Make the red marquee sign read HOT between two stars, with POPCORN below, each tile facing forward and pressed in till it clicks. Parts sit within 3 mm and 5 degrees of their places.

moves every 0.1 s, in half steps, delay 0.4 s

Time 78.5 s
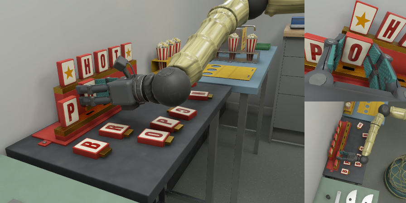C521 R457553420413517546547500588049e577501481

R500514500
R502514500
R500516500
R500510500
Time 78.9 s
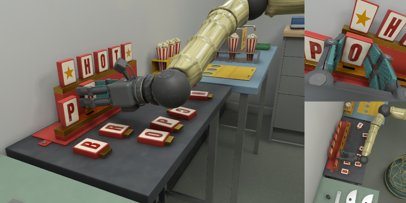C521 R457556420413517546547500588049e576502480

hold
hold
R500514500
R500526500
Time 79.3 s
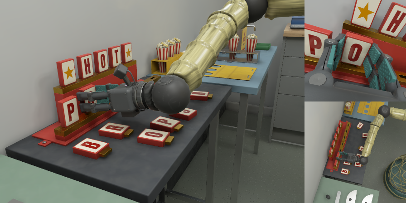C521 R457559420413517546547500588049e576504480

R500526500
hold
R500512500
R500498500
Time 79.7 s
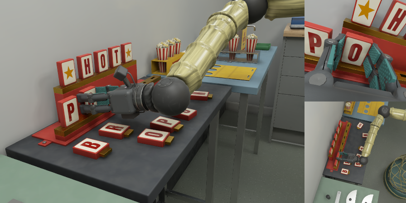C521 R457560420413516546547500588049e576505480

R500494500
hold
hold
R500494500500500500512
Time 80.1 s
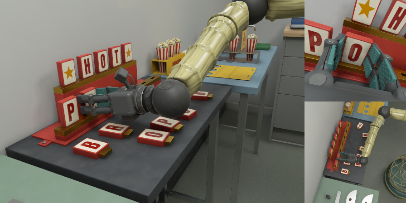C521 R457560420413516546547500588049e576505480

hold
hold
hold
R504502497
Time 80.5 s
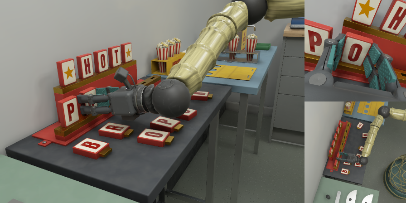C521 R457560420413516546547500588050e576505480

R522498488
R541492479500500498500
R542490483494500491500
R535492490489502482500
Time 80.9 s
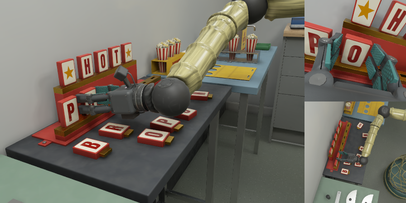C521 R457559420413516546547500588061e576504480

R534496496486502476500
R536498496483502470500
R538498496482502469500
R538500498482502469500
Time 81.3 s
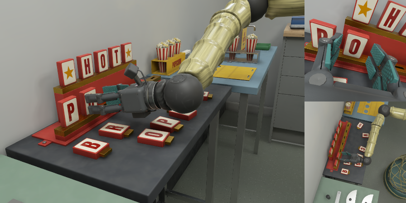C521 R466557416414524546547501588061e578503483

R538502498482502467500
R536502500480502467500
R536502500480502469500
R536504498482502469500
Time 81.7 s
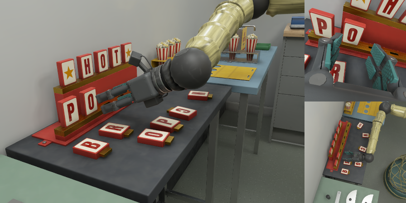C521 R474557415423548542548501587061e581501489

R534504498482504467500
R535502500480504467500
R535502500480502469500
R535504500482502469500
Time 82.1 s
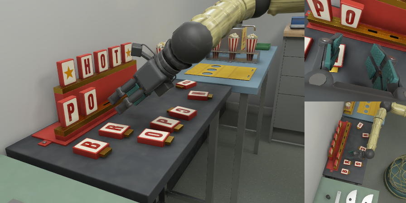C521 R482558415438570534550502587061e584501493

R535506500482502467500
R533506501480502467500
R533506501480502469500
R533506501482502469500
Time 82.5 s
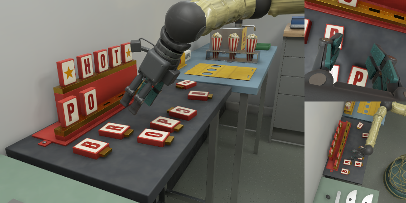C521 R490559415457587524552502585061e586502496

R530508499482502469500
R530510497482502467500
R526512500480502467500
R520512501482502469500
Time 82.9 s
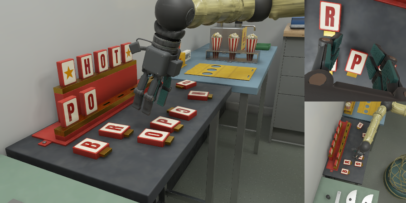C521 R497560415479597511554502584061e588506498

R512512500485502472500
R506508497486502476500
hold
R502502500497500496500
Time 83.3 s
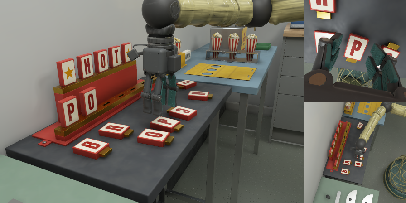C521 R503562415504600497556501583061e589511497

hold
hold
R500520500
R502538502
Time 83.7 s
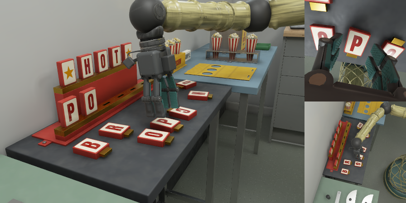C521 R504564414514598490556500583061e588514495

R502540502e504524499
R500530500e501522496
R500518498
R500508500
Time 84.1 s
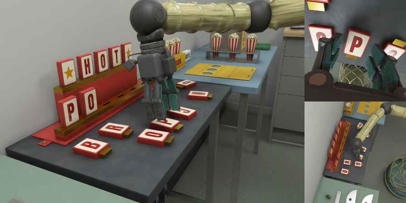C521 R504568414514598490556500583061e588516496

R500502500
hold
R500500500500500500478
hold
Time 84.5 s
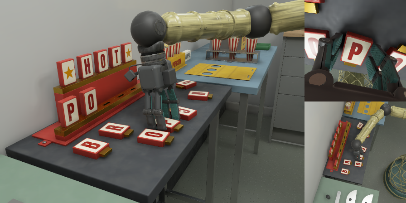C521 R504572414514598490556500583061e589519495

hold
hold
R500486498
R500464498
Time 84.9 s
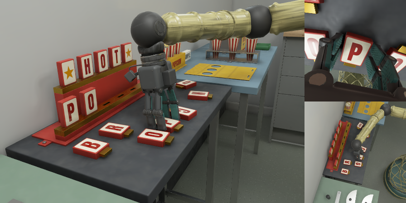C521 R504572414514598490556500583049e589519495

R496452503503500504500
R491458506508500513500
R482468511514500520500
R472476515517498526500
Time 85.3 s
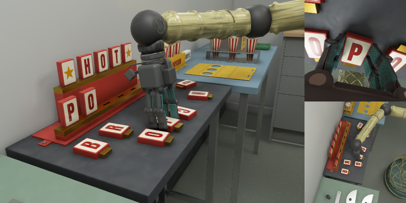C521 R504569414514599490556500583049e588517495

R467478518518498531500e501472508
R467480518518498533500
R467482520518498531500
R465484520520498531500
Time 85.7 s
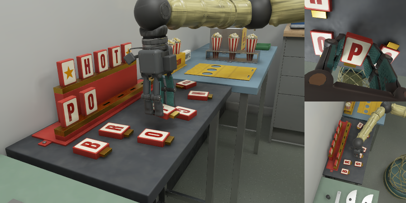C521 R500561417501600499556500583049e588509497

R465486520520498531500
R467486520520498531500
R467488520518498533500
R467488520518498531500
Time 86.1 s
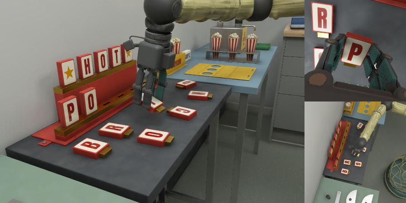C521 R492558421477596513554502584049e589503499

R467490518518498531500
R467492518520498531500
R467492518520498531500
R467492518518498533500
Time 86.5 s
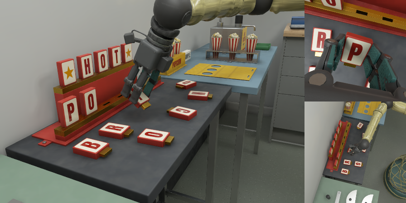C521 R485555426455586526552502585049e590498500

R469494518518498533500
R469496520520498531500
R469496518520498531500
R468498516518498531500
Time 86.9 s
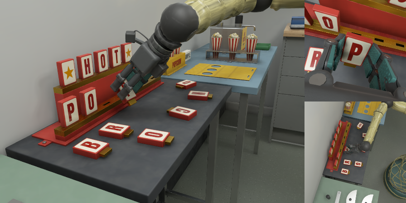C521 R477553430436568536551502586049e590496500

R472502515518498531500e497530494
R476504516520498533500e497532494
R482506511520498531500e494524491
R489506504517498526500e492516489
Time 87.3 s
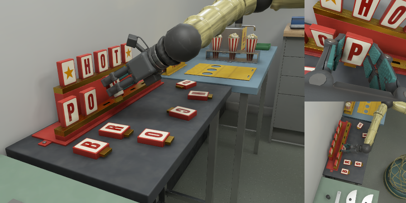C521 R470552434422546543549501587049e589497499

R494502501511498518500
R498502500504500510500
R500500502
hold
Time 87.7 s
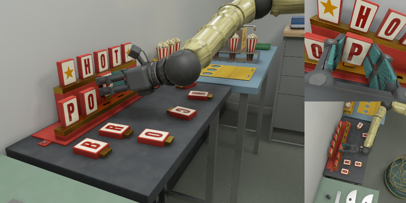C521 R466553436414522546547499588049e588502497

hold
R500506500
R500514500
R500518500
R500514500
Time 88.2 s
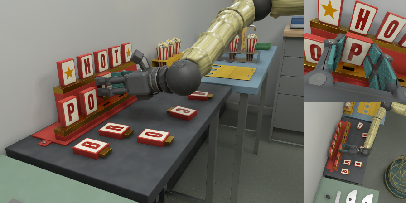C521 R466553436413518546547500588049e587503497

R500514500
R500516500
R500514500
hold
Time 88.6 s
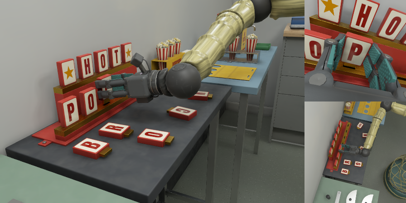C521 R466556436413518546547500588049e587505496

hold
hold
R500514500
R500526500
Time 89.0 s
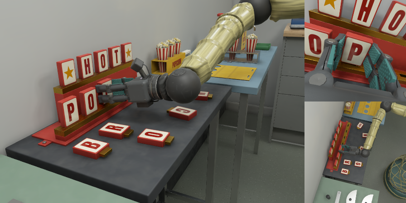C521 R466559436413518546547500588049e587507496

R500524500
hold
R500510502
R500498502
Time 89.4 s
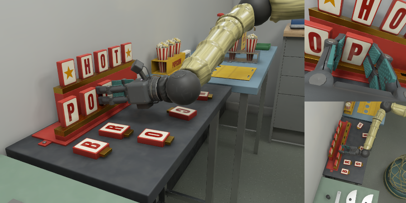C521 R466560436413517546547500588049e587508496

R500494500
hold
R500494500
hold
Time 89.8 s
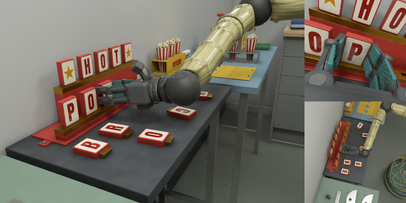C521 R466560436413517546547500588049e587508496

R500494500500500500512
hold
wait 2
R504502499
R523496490
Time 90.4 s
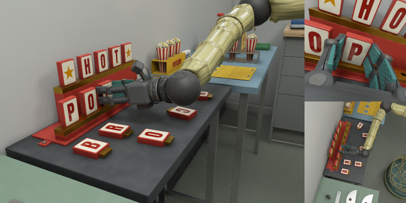C521 R466559436413517546547500588055e587507496

R541492479502498498500
R537492481507498491500
R525496490513496484500
R519498495519494479500
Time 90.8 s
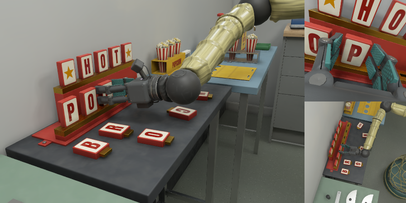C521 R467559436413517546547500588061e588507497

R520498497522494474500
R522498496524492472500
R522498496523490470500
R522500498523490470500
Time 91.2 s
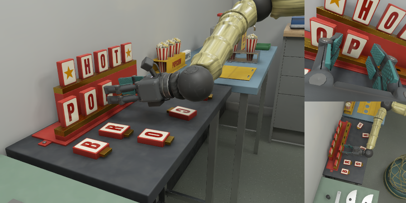C521 R474558433414521545544490589061e588501498

R524500498524490472500
R522500498522488472500
R522500498522486472500
R522500500522486472500
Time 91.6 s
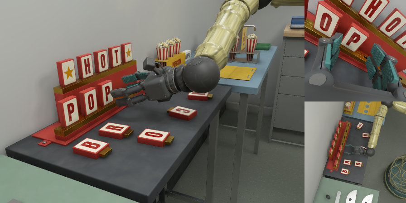C521 R479557432416532544534466588061e588490498

R522500498522486472500
R522500498520486472500
R522500498520484472500
R522500500520482472500
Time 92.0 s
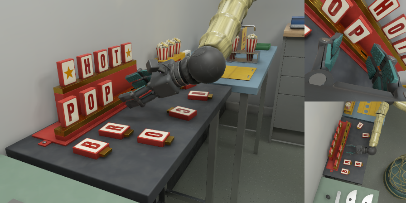C521 R484557432420541543516446582061e588479497

R520500501520482472500
R520500499520482472500
R520502499518482473500
R520502501518480473500
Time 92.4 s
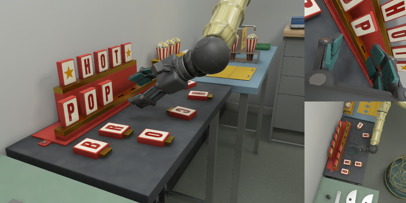C521 R489557432424551541494432573061e589468495

R522502500518478473500
R522502498516478473500
R520502499516478475500
R520502499516478475500
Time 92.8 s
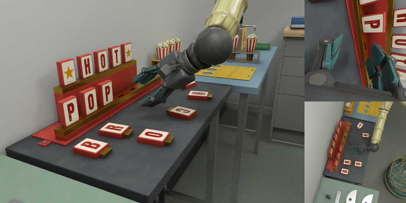C521 R493558432430560538470426560061e591458493

R520502499516476475500
R520500499514476475500
R520502501514476475500
R520502501514474475500
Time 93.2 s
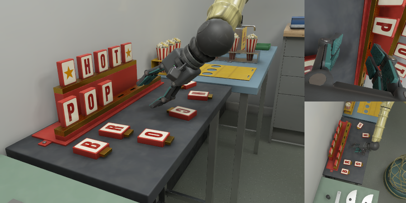C521 R498558432436569535446428544061e592449490

R520502499512474476500
R520502499512474476500
R520504501510472476500
R520502501510472476500
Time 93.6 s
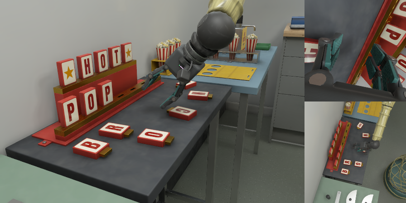C521 R502559431444576532427436524061e594442487

R520502501510472478500
R518504499508470478500
R518504499508470478500
R518502501508470478500
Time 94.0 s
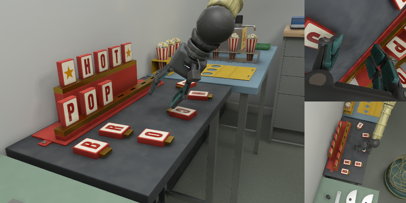C521 R507559431452583528414449502061e596436485

R518504501506470479500
R518504499505468479500
R518506499505468479500
R518506499505468479500
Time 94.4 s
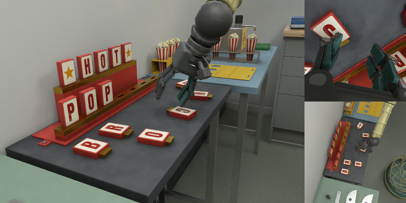C521 R511560431460588524409464479061e597433484

R518506499505468481500
R518506499503468481500
R516508499501468482500
R512508500501466482500
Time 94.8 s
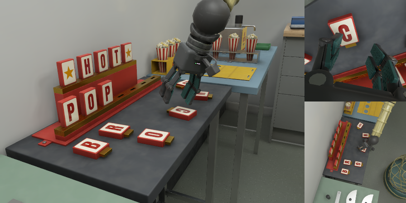C521 R515561431469593519413480456061e599433487

R510508500501466482500
R508508499499470484500
R504506499500476488500
R502502500501486492500
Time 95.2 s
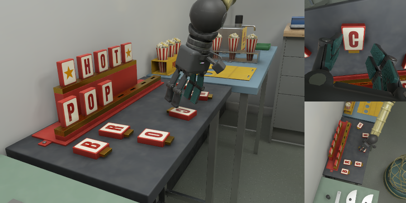C521 R518563431478596515424492435061e600436490

hold
hold
hold
R496514501500500502500
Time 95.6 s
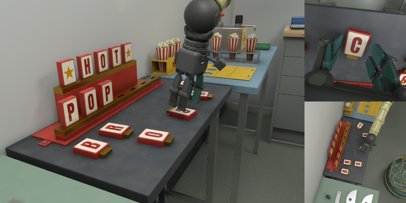C521 R520564431486598511439500421061e599440493

R494526501
R496530501
R500526500
R502518498
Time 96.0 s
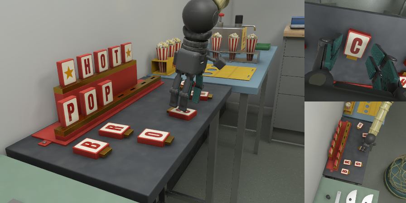C521 R520565431486598511439500420061e599441493

R500510498
hold
hold
R502498500498498500478
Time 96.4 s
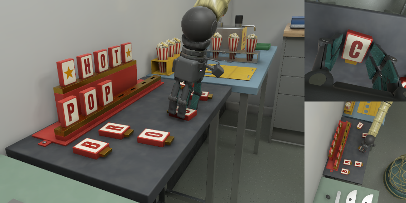C521 R519571431486598511439500420061e597444492

hold
R500500500500500500500
hold
R500496498
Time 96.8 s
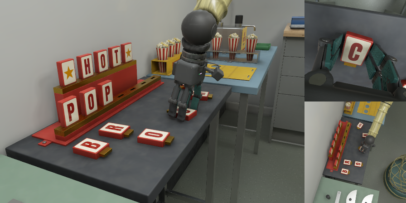C521 R519572431486598511440500420061e597445493

R500476500
R502456500500502500500
R508456497501510504500
R511468494502518510500
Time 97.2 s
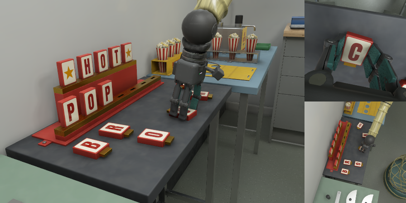C521 R519571431486598510440500420049e597445493

R511474494500526514500
R511472494501532516500
R511470494499534516500
R509468494499534516500
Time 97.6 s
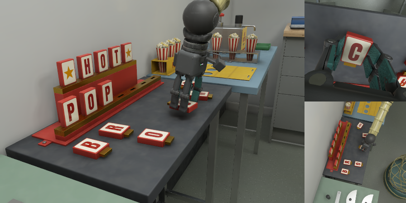C521 R520564430484598512436498423049e600438492

R506468497497532519500
R500468500497532519500
R494470503495532519500
R489472504495532519500
